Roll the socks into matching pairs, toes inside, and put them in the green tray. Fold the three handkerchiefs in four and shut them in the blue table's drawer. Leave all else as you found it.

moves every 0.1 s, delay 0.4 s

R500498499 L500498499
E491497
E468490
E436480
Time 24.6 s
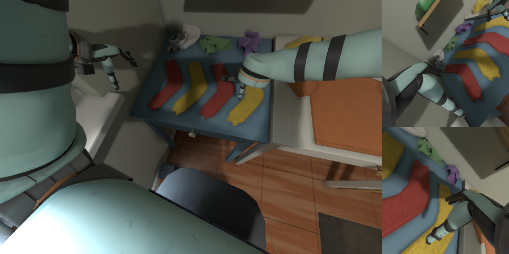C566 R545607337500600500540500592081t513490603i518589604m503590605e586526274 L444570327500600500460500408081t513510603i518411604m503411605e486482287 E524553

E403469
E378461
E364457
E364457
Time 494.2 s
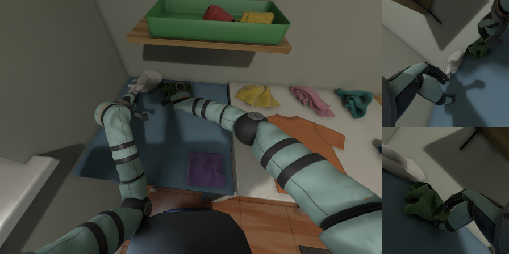C556 R488618387492585552501448585030t513518604i518561605m503561605e546572297 L444606347494593537517537409036t513484605i518437605m503437605e463614250 E497541

R501499500495501501500
R502499500493501502500t500498501
R502499500491501502500
R502499500490502503500t499497501
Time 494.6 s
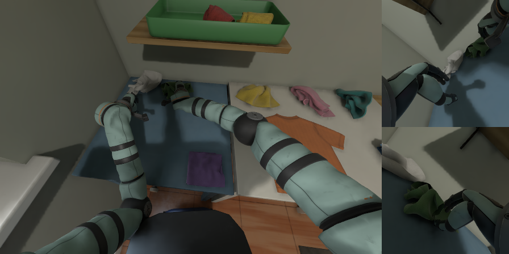C556 R488618387492586550502450587030t513519604i518561605m503561605e545572297 L444606347494593537517537409036t513484605i518437605m503437605e463614250 E497541

R502500500489503503500t499496500
R502500500489502503500
R502500500490502504500t499495500
R503500500490503504500t499494500i500501500
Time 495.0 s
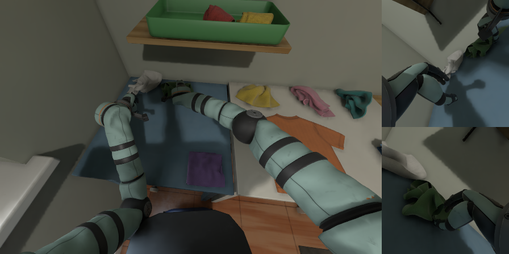C556 R489619388490592539506462592029t513520605i518561605m503561605e543570297 L444606347494593537517537409036t513484605i518437605m503437605e463614250 E497541

R502500499492502503500t499494501
R502500497495501502500e465489488
R503499496497501501500t499494501
R503499496498501500500e501501500
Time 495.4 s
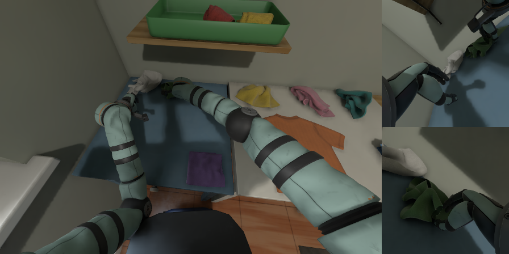C556 R489620389486596524511478597030t513519604i518561605m503561605e535566296 L444606348494593537517537409036t513484605i518437605m503437605e463614250 E497541

R503500496499501500500t499493501e508503503
hold
hold
hold
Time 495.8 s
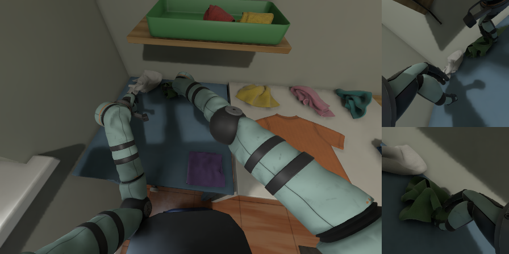C556 R489620388484597518513484598031t513518604i518562605m503561605e527563293 L444606348494593537517537409036t513484605i518437605m503437605e463614251 E497541

hold
Rt498493500
hold
Rt497493500
Rt498496500
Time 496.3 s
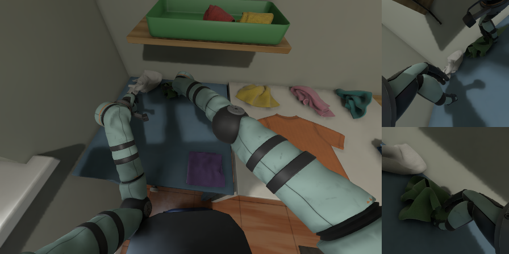C556 R490620388484597517513485598031t514518604i518562605m503561605e528563294 L444606348494593537517537409036t513484605i518437605m503437605e463614250 E497541

R502500495499500500500t499503500i500497500m500498500e495501497
R503500494t500508499i500495499m500497499e492501496
R503499496499500499500t500510498i500493499m500496499e496502497
Rt500507499e502502501
R501498497t500507498i500495499m500497499e513501507
R502497496t499494502i500502501m500500501e522500511
R503498494501500499500t499498501i500501501e518501508
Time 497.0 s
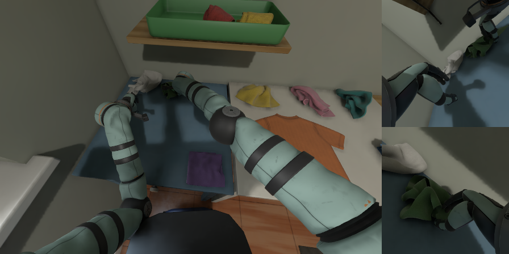C556 R490620388484597516513486598024t514522604i518558605m503559605e526563292 L444606348494593537517537409036t513484605i518437605m503437605e463614251 E497541

Rt499495502i500502501m500500501e509501504
R501498495500500499500t500500501i500498500
R501498495500500499500t500505499i500495499m500497499
R501499495500500499500t501510497i500492498m500496499
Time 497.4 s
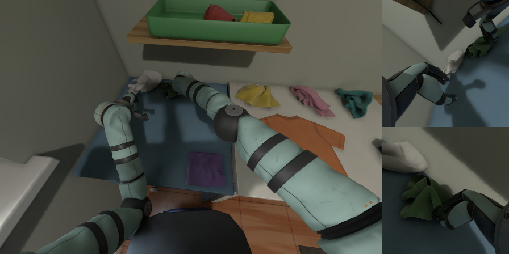C557 R490620387484598515513487598015t514528603i518554604m503556604e530563294 L444606347494593537517537409036t513484605i518437605m503437605e463614250 E497541

R502499495m500495499
Ri500495499
R501497496500500499500t500503499
Rm500498500
